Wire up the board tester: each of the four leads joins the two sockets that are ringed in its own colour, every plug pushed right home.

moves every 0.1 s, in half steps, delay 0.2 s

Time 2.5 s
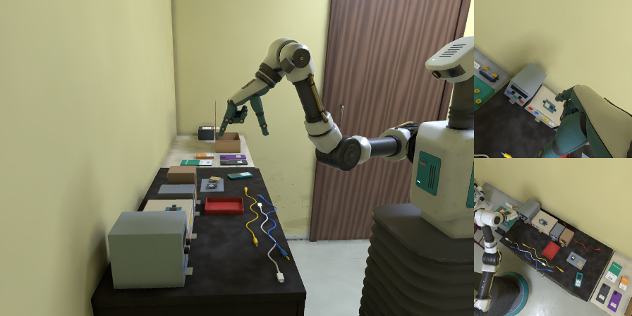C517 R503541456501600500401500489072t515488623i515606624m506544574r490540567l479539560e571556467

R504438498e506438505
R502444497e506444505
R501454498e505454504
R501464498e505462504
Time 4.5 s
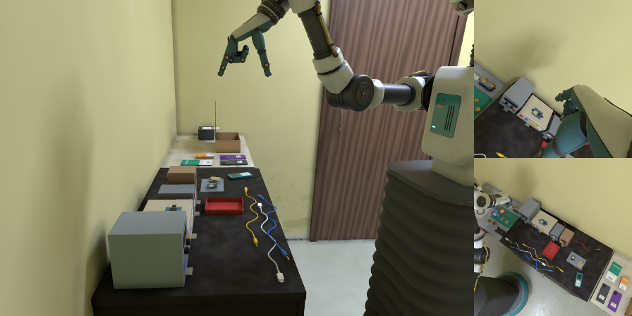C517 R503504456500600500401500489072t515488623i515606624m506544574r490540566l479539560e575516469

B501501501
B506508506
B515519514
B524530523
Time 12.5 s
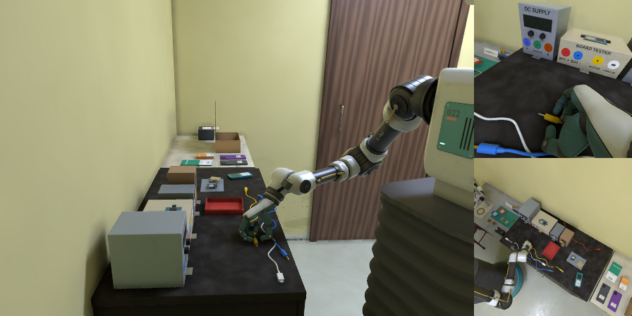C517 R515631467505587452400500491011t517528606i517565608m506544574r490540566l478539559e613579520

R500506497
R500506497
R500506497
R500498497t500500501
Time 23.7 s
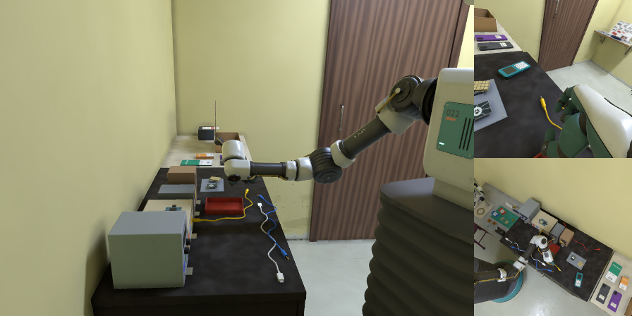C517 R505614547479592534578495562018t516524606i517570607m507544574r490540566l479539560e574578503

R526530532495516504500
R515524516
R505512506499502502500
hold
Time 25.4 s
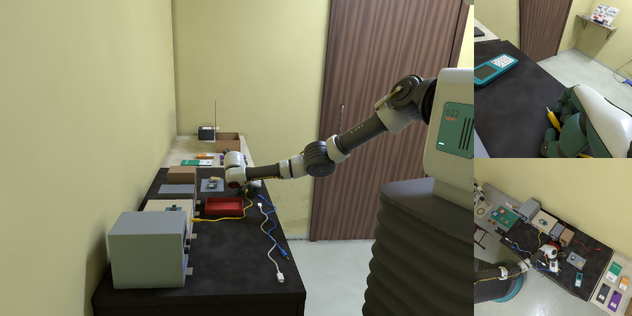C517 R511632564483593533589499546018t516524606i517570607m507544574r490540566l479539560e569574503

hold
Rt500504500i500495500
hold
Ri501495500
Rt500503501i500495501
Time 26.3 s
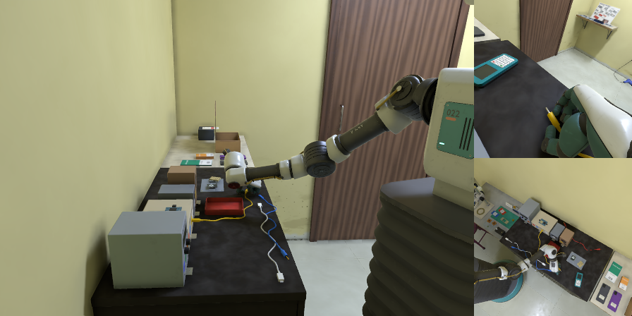C517 R511632564483593534589500546010t517528606i518562608m507544574r490540566l479539560e569574503

Rt500504500i501495500
Rt500500499i500499499
Rt500502499i500497498m500499499r500500499l500500499
Rt500505498i500495497m500500497r500500497l501500497
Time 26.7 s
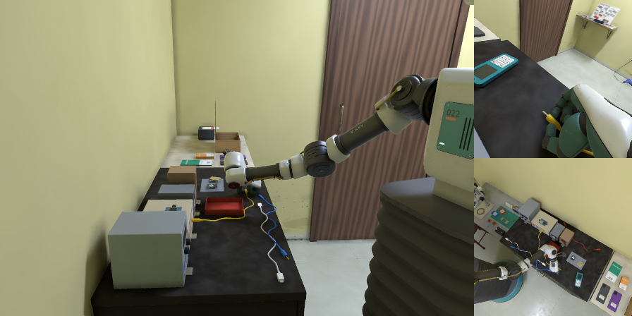C517 R511632564483593534589500546004t518532606i519557608m507544574r490540566l479539560e568574503

Rt500506498i501495497
Rt500506498i501494498m500500497r500500497l501501497
Ri501493497m500500497r500500497
Rm500500497r500500497l500500498
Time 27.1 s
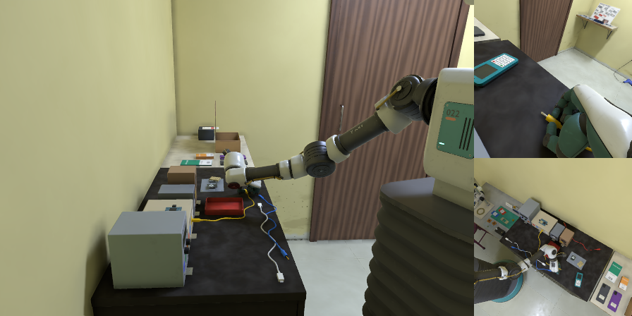C517 R511632564483593534589500546001t518533605i519556607m507544572r490540564l479539558e568574502

R504500498t500505498m500500497r500500497l500500498
hold
Rm500500497r500501497l500501498
hold
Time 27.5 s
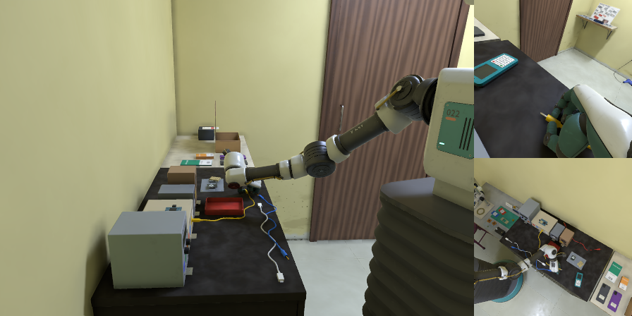C517 R511632564483593534589499546000t518535605i519555607m507544568r490540560l479540554e568574502

Rm500500497l500501498
Rm500501498r500501499
hold
R504498498
R502488497r499501499
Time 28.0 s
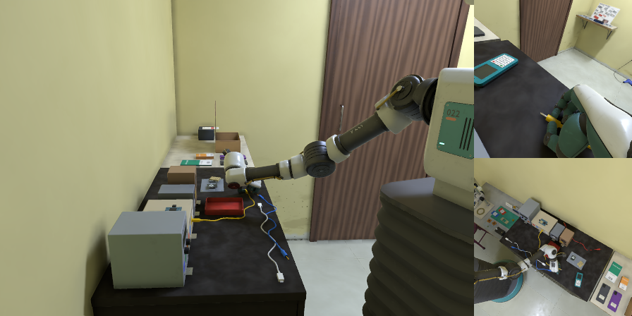C517 R511632564483593534589499546000t518535605i519555607m507545563r490541557l478541551e568574502

R502476497
R499452492t500503499i501495497
R493434485500494500500t500501499i500497498
R483422473498480499500i500498499m500500501r500500501
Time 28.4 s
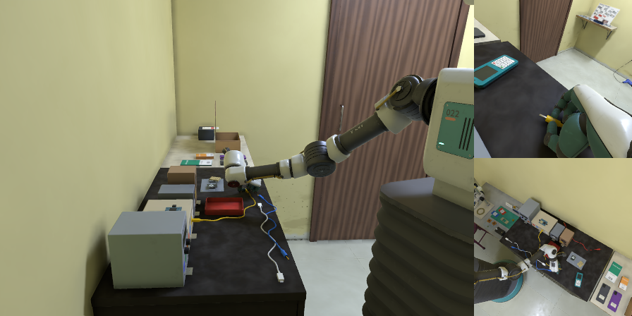C517 R511630564483593533589500546000t518535605i519555607m507545563r490542556l478541551e569574503

R472424460497464498500t500501500i500497499l500500501
R466438452497454498500t500501499i501496498
R461454449495450496500t500502499
R456474448495448496500l501500500
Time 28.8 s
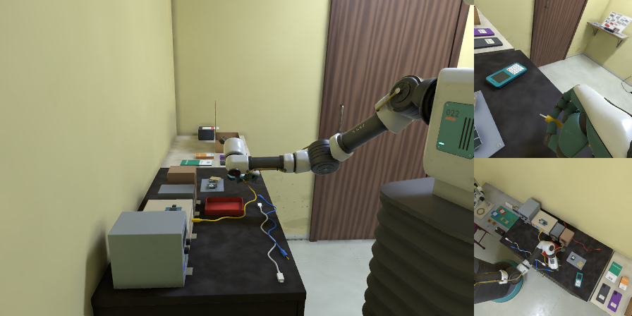C517 R506616558479593529580499560000t518535606i519555608m507545564r490542557l478541552e574574508

R454488448495448496500t500501499i500497498
R452502447498448496500m500499501l501500501
R449510448498448496500r500500501
R442520447498450496500m500500501
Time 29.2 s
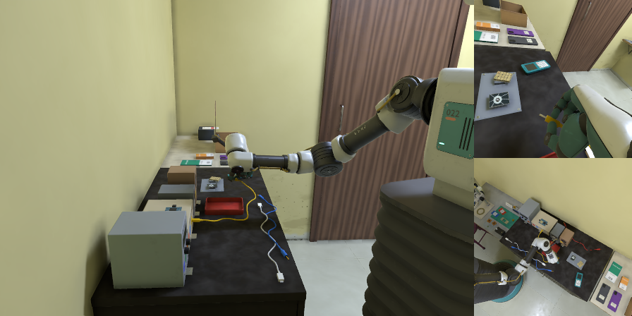C517 R497612548473595518555500584000t518535606i519555608m507545564r490542557l478541552e576576508

R434526451500452497500
R430530456500458497500
R428530462500466497500t501502499i501496498m500500499r500500499l500500499
R436524473t501503498i501495497r500501498
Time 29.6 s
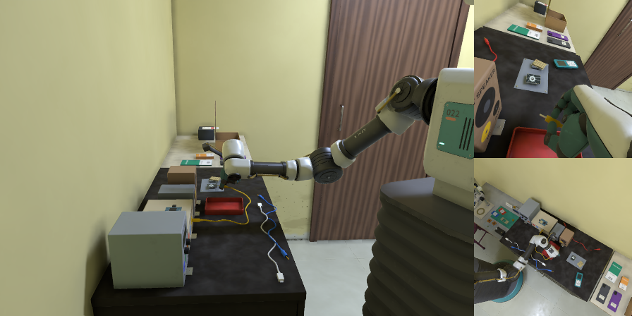C517 R485617538472596508524499597000t518535606i519555608m507544565r490542558l479541553e574579501

R443518480500492500500t500504498i501494497m500500498l500500498
R460508490t500505498
R476502495r500500499
R491498498i501493497
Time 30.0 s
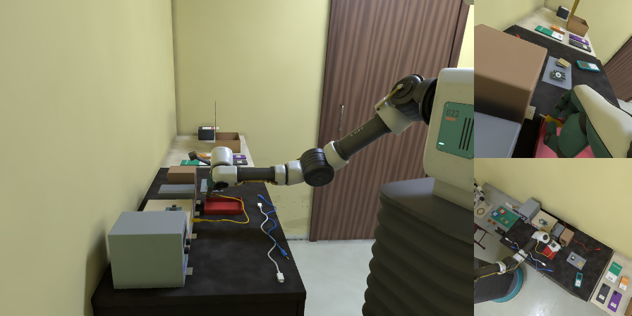C517 R472622533473596504512500599000t518535606i519555608m507544564r490543557l478541551e564577490

Rt500503499i501495498
R503494500i501496498m500500501r500500501l500500501
Rt500503499m500500502
Rr500499502l501500502
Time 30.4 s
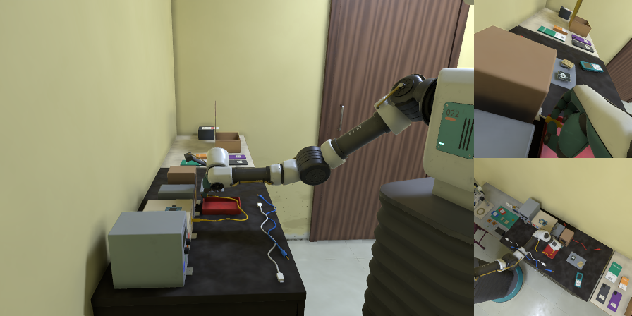C517 R470623533473596504512500599000t518534606i519554608m507544563r490543556l478541551e560574488

R503496500500494503500
R500494503501484506500
R501494508500476510500
R501494508498472509500
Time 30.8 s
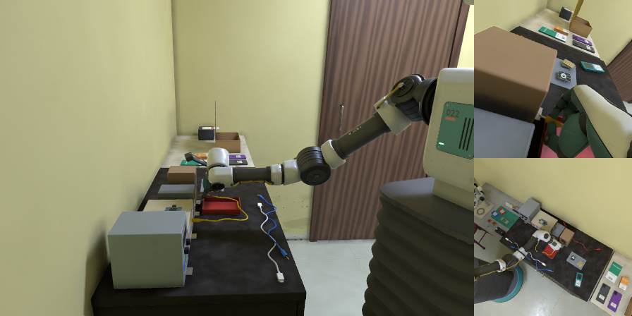C517 R470623533472596504511500599000t518534606i519554608m507544565r490542558l479541553e560575488

R501494506500478507500
R497494500499488504500
R494496498
R492494497
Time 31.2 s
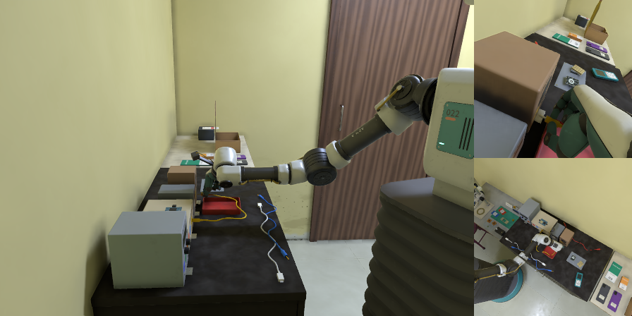C517 R469622535466594498494500600000t518534606i519554608m507544565r490542558l479541553e567578494

R494494498
R497496498
R497496498
hold
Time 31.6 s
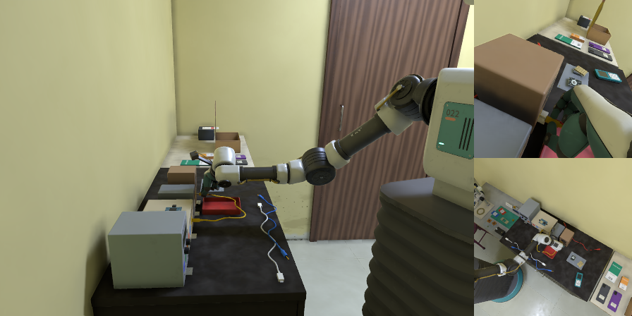C517 R468622534466594497493500600000t518534606i519554608m507544565r490542558l479541553e566577494

R501496498
hold
hold
Rt501505498i501494497m500500501
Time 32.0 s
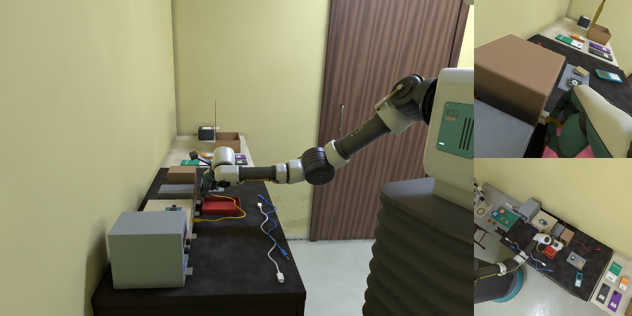C517 R467622534466594498493500600000t518534606i519554608m507544565r490542558l479541553e565577493

Rt502508496i502492495
R501496498t502509496i502491495m500500499r500501499l500500499
R497494498500500503500t501510495i501490494r500501498
R494494495501500506500t501512494i499488491m500500498
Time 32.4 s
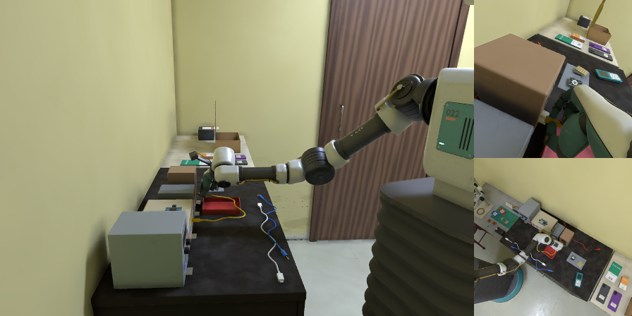C517 R467622535466594498493500600000t518535606i521554609m507544566r490542558l479541553e565577493

R492492494500500507500t502513493i498486489l500500499
R491494496500500507500t504515492i501485489
R490494497498500509500t505517490i503484488
R490494497500502510500t505519489i504482487m500501499
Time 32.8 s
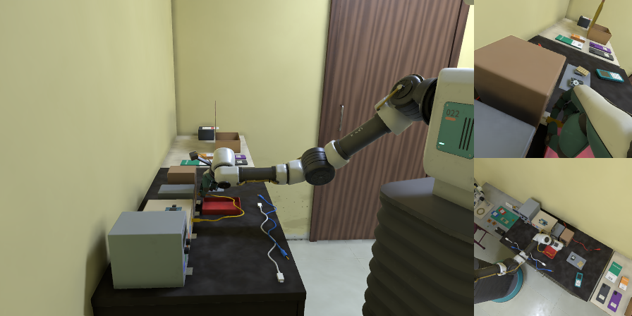C517 R466622534464593498494500600000t516535606i520554608m507544564r490543557l478541552e565577493

R490494497500502510500
R487494498500502507500
R485494497500500507500i504482486
R485494497500500507500
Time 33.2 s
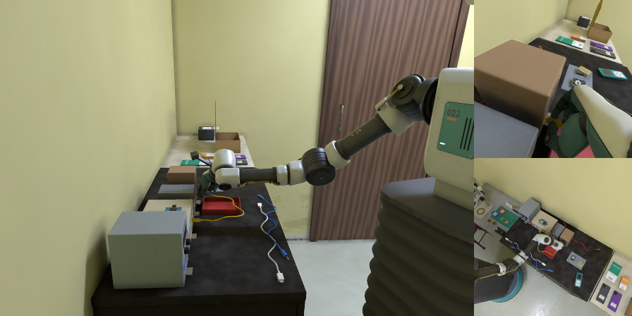C517 R464622534458591498495500600000t517535606i519554609m507545563r490543557l478541551e565577492

R485494497500502510500
R482494497500502510500
R480494497
R482494497499500504500t504519488r499500499
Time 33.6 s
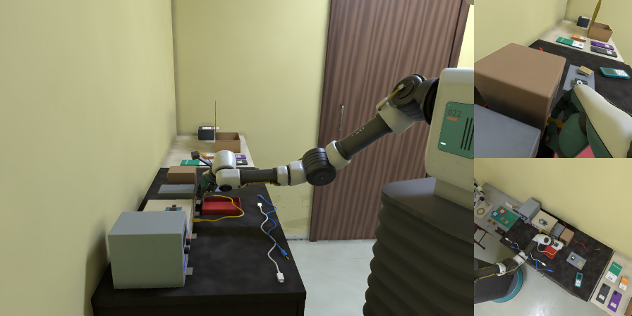C517 R463622534454589498496500600000t516535606i519554609m507545563r490543557l478541551e565577492

R482494497
hold
hold
R492494497t504515492i503485490
R498494499t501505498i501495497
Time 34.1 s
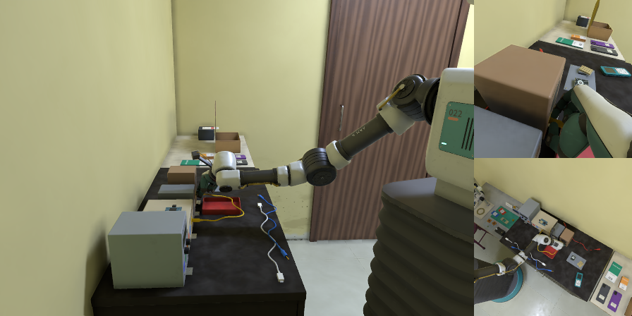C517 R462622534452588498496500600000t515535605i519554609m507545563r489543556l478541551e565577492

R501494498t500499500i500501500
R506496499t500496501i500503500
R517498497t500494501i499505500
R528500499t501493502i499509499m500499505r500500503l500500503
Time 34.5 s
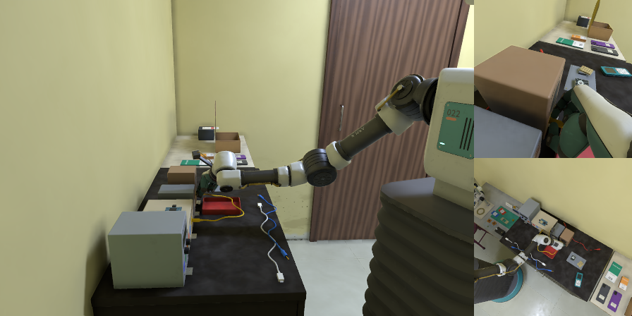C517 R462622534452588498496500600001t515535606i519555609m507545563r489543556l478541551e566578493

R536500499500498500500t502497500i499506499m500498507r500499504l500499503
R536498499t502502499m499498507r501498507l501498506
R526496499m499500506r500499504
Rt501502500m500500504r500501503l500500503
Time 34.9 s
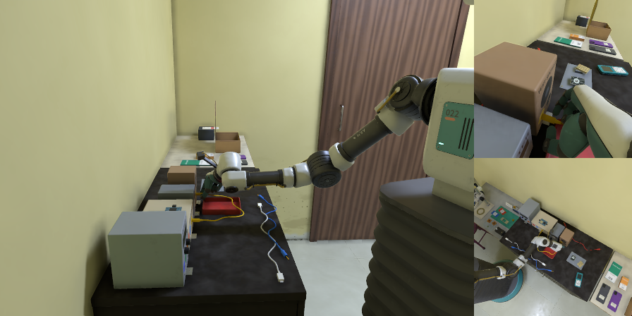C517 R466622534452588498496500600010t516528607i518563608m507544567r489542559l478541553e571580496

Ri500499500r500500502l500500502
R501498498m500500502r500500502
Rl501500501
R501498498t500504500i500495500r500499502l501500501
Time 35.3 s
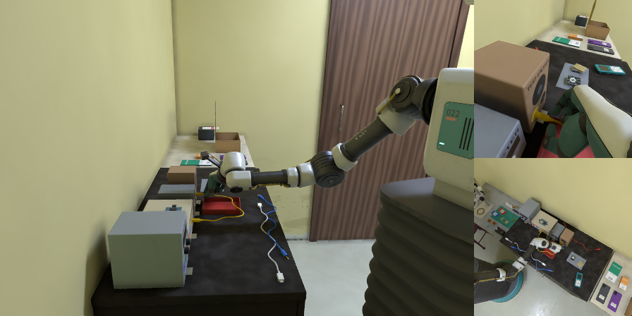C517 R469622534452587497495500600007t517531607i518563608m507543573r490541564l478539558e575581498

R498498499t500505500i501495500
R498498499i501495500
Ri501495500
Rt500501500i500495500
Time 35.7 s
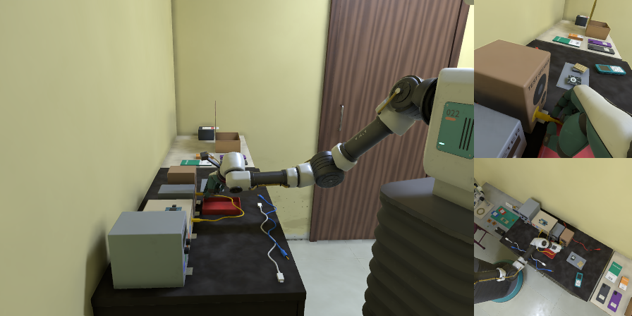C517 R469623534452588497495500600001t517535607i518559608m506543574r490540566l479539560e574581498

R501496498t500497500i500495500
Rt500500498i500497498
Rt501509495i502491494m500500497r500500497l500500498
R500496497t501512494i502490493
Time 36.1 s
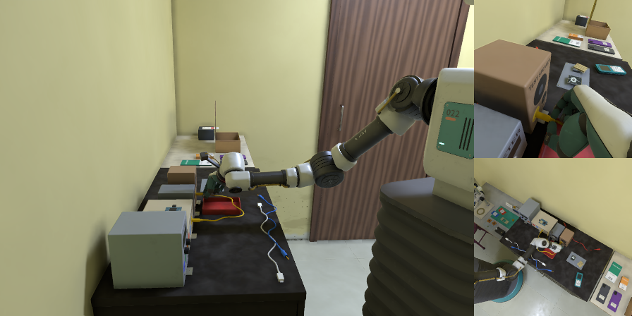C517 R469623534452588497495500600000t517534607i519554609m506543574r490540566l479539560e574581498

Rt501508497i501493496m500500497r500500497l501500497
R497494498i501492496m500500497r500500497
R494494498t502509496i502491495m500500497r500500497l501501498
R491494498t502511495i502489494m500500497r500500497l500500498
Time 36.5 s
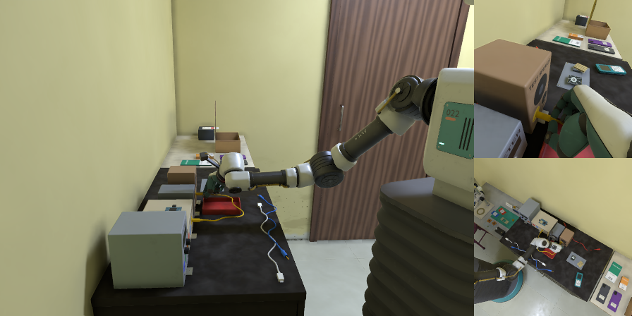C517 R469623534452588497495500600000t517537605i519553607m506543571r490540563l479539557e574581498

R490496497t502512494i502488493m500500497r500500497l500500498
R487496498t503514493i503487491m500500497l500500498
R484494495t503515492i503486490m500500497r500501497l500501498
R481494496m500500497l500501498
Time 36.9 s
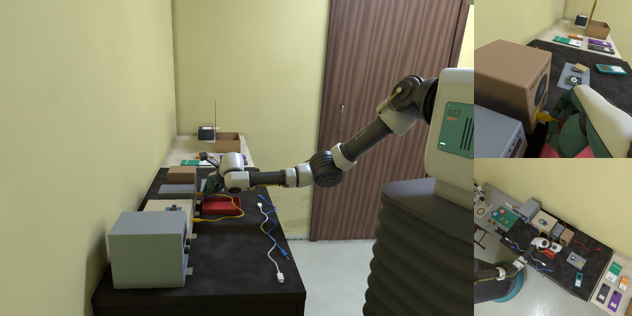C517 R468623534452588498495500600000t516537605i520552608m506543567r490540559l479540554e573581497

R481494496t504514493i503486491m500501498l500501498
R481492496
R479492495m500501499r500501499l500501499
hold
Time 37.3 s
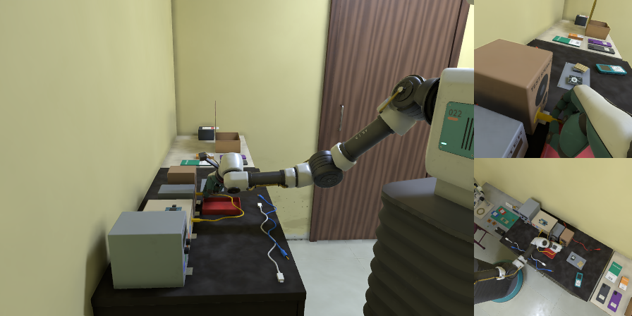C517 R468623535452588498496500600000t515538604i519552607m506544563r490541557l478541552e572580496

hold
R489492494i503487492r499501500
R498492496t504509496i502492495m500500502r500500501l500499501
R502492497t503499501i500504499m500499507r500499506l500499503
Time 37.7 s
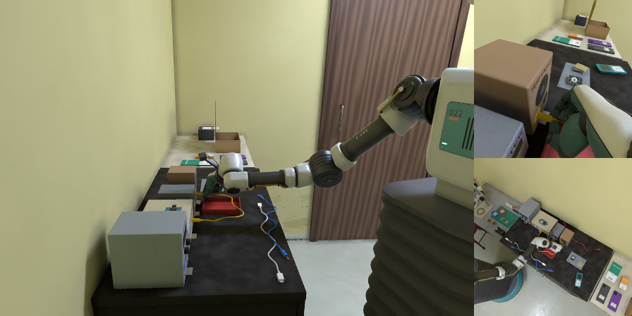C517 R468623535452588498496500600000t515538604i519552607m507545563r490542556l478542551e571580495

R505494496t502492503i499511501l501498507
R505492496t501491503i498512501m500499508l501499504
R508492499t500491503i498510501r500500502
R516480502t500497499i499503500m500500504r500500502l500500502
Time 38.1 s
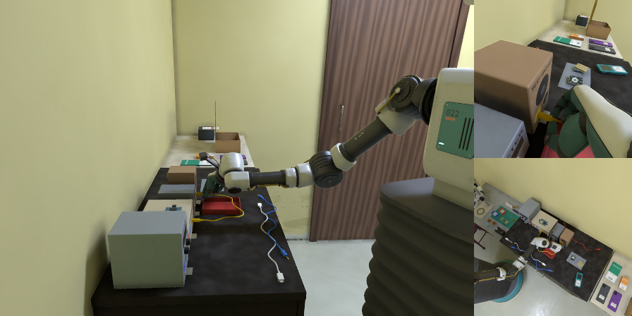C517 R468623534451587497495500600003t518533607i518560607m507544569r490541562l478540556e573581497

R528466509500502500500t500500499
R549456521500510500500r500500502
R564452535500518500500i500499500r500500502l500500501
R575456550500530500500
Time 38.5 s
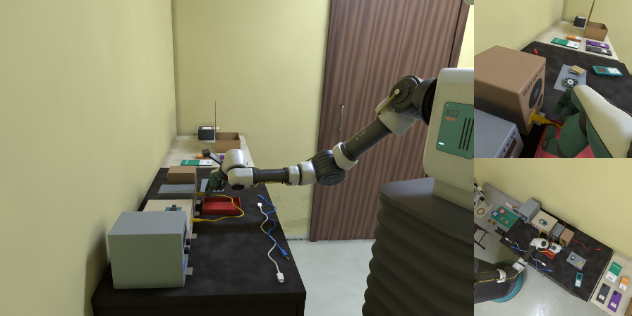C517 R471620535452587498495500600011t517528607i517566608m507543574r490541564l478540558e576581501

R578462560501540498500
R579470565501548498500l501499501
R578476570500550500500
R577482571500550500500
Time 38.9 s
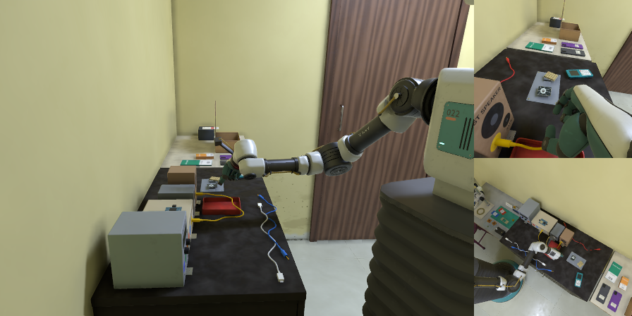C517 R484612544452587507514500599010t517529607i517565608m507543574r490541566l478540559e585577513

R575486573500550500500
R571490572501552498500
R571490572501552498500
R568494570500552497500
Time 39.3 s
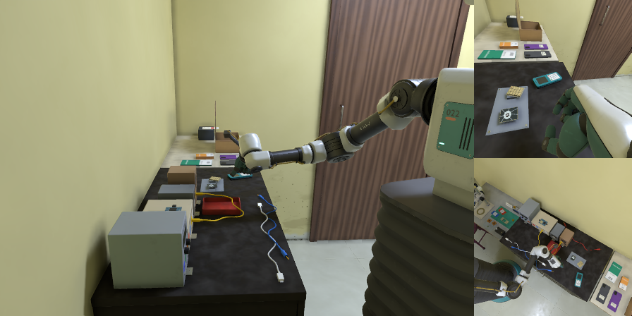C517 R499609559456587522545500589010t517529607i517565608m507543574r490541566l479539560e590569524

R568494570498552499500
R566496569500554500500
R563494566501554498500
R558496560500552500500
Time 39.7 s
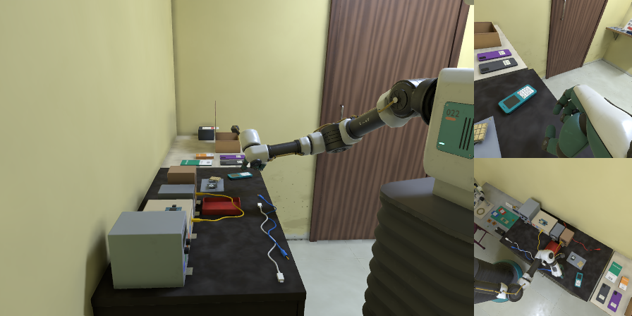C517 R513609574467588535574500568010t517529607i517565608m507543574r490541566l479539560e590562529

R551496552500550500500
R542496541500544500500
R530498527501536498500
R518498513501526498500
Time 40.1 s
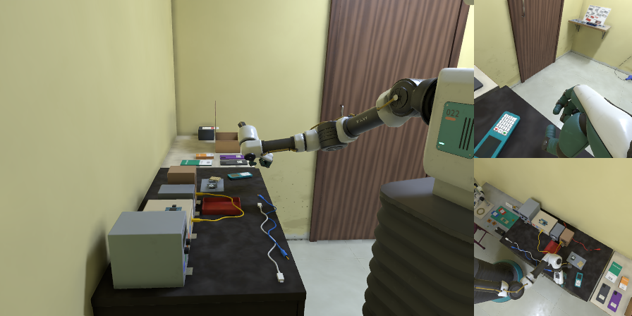C517 R526608588483588545594500534010t517529607i517565608m507543574r490541566l479539560e586560528

R509496504501516498500
R506494499500508500500
hold
hold
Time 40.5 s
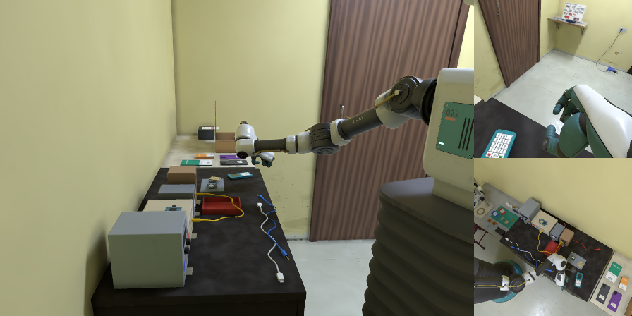C517 R529609591491588547598500519010t517529607i517565608m507543574r490541566l479539560e577561523

hold
hold
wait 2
R503496492
hold
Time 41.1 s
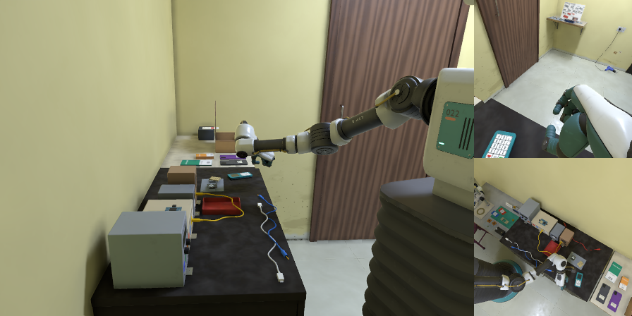C517 R529609591492588547598500518010t517529607i517565608m507543574r490541566l479539560e577561522

hold
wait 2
B499499501
B498496503
B496493506
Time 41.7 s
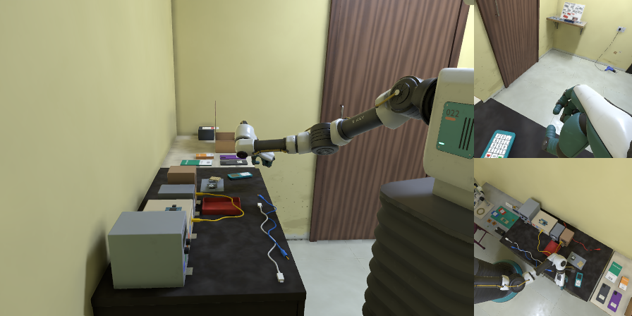C517 R529609591492588547598500518010t517529607i517565608m507543574r490541566l479539560e577561522

B495491508
B493489510
B491486512
B490483514
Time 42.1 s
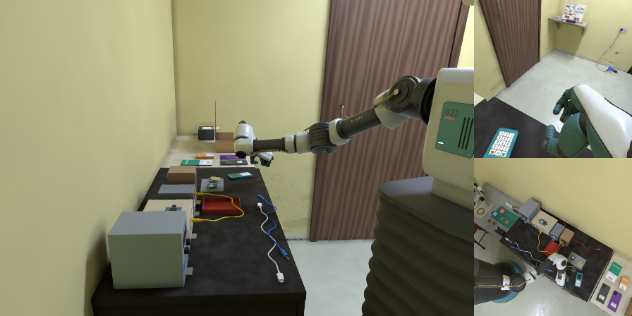C517 R527609592491588547598500519010t517529607i517565608m507543574r490541566l479539560e576561524

B488480516
B487478518
B486476521
B485474522
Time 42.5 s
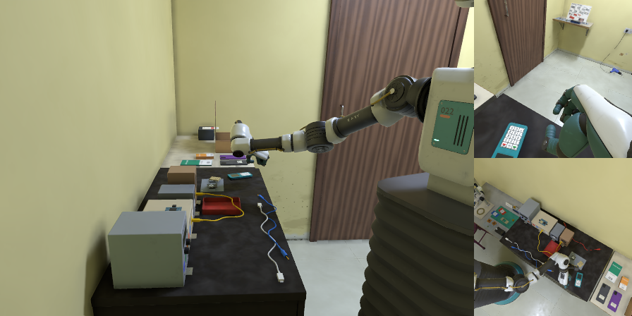C517 R523608595490588547597500522010t517529607i517565608m507543574r490541566l479539560e574561529

B484472524
R504494498 B483470525
B482468527
B481467528
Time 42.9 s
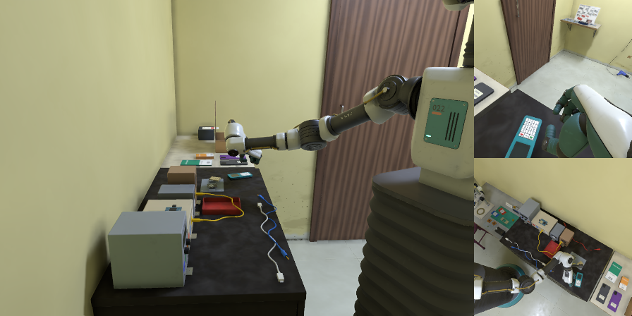C517 R514609600486588546596500529010t517529607i517565608m507543574r490541566l479539560e570561538

B480466529
B479465530
B479464530
B478463532
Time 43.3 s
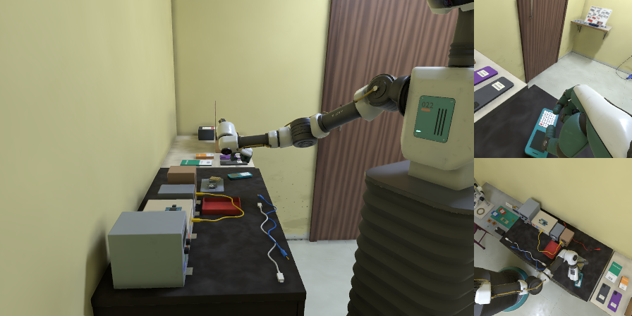C517 R504608605483588545593500536010t517529607i517565608m507543574r490541566l479539560e563561548

B478462532
B478461533
B478461532
B478462532
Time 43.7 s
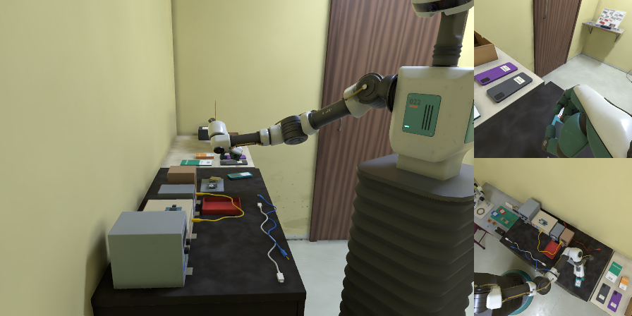C517 R490608610479588543589500545010t517529607i517565608m507543574r490541566l479539560e556561558

B478462533
B478462533
B479463532
B479463531
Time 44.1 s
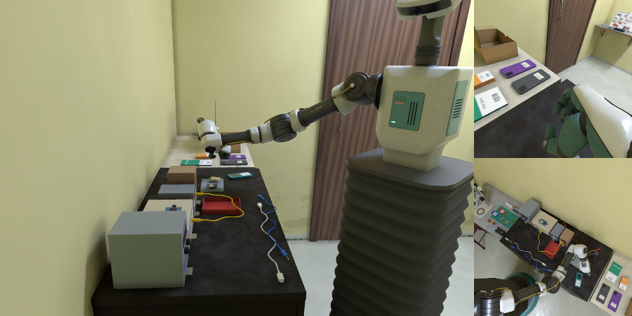C517 R476608614475588541585500553010t517529607i517565608m507543574r490541566l479539560e547561569

B480464530
B480465529
B481467528
B481468527
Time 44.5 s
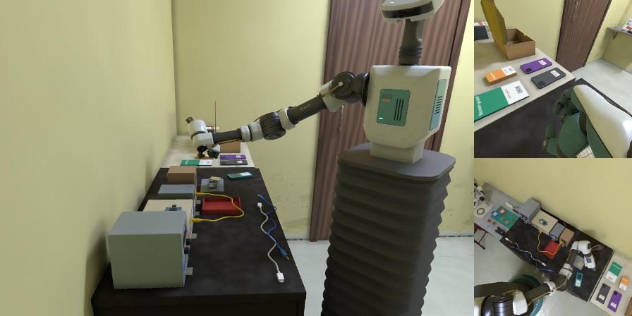C517 R463608616471588538580500561010t517529607i517565608m507543574r490541566l479539560e537561577

B482470526
B483472524
B485474522
B486476520
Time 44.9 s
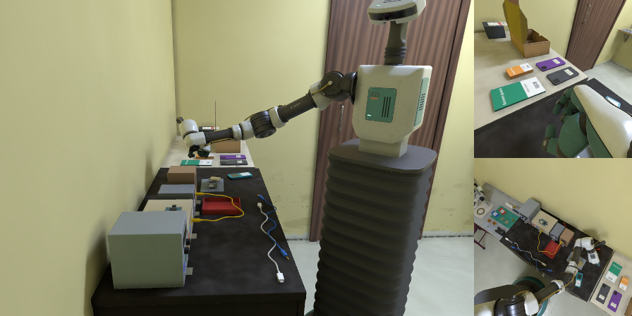C517 R452608617469588536575500566010t517529607i517565608m507543574r490541566l479539560e528561585

B487478519
B488480517
B490482515
B491485512
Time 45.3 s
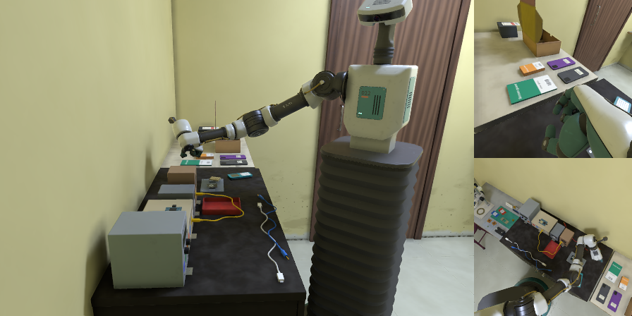C517 R443608618466588534571500571010t517529607i517565608m507543574r490541566l479539560e521561589

B493489510
B494491508
B496493506
B498496504
